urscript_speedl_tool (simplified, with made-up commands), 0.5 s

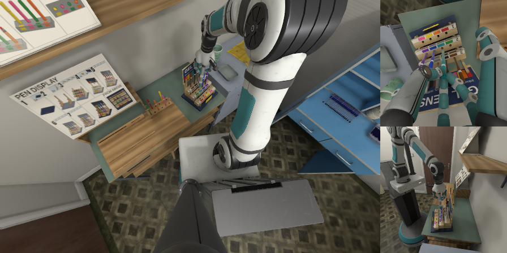R 71 583 576, -7 100 5, -90 -8 44, 6, tips 0 -10 147, 89 -29 145, 7 9 147, -6 9 147, -89 -29 145. Base. Camera 1706, 0 93 36, 100 0 0

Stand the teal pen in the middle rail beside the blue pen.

speedl(in_tool([-0.003, 0.008, 0.042, 0.05, 0.01, 0.15]), a=5)
rq_move(255)
set_thumb([0.000, 0.000, 0.000])
set_index([0.000, 0.000, 0.000])
set_middle([0.000, 0.000, 0.000])
set_ring([0.000, 0.000, 0.000])
set_little([0.000, 0.000, 0.000])
set_base([0.000, 0.000, 0.000])
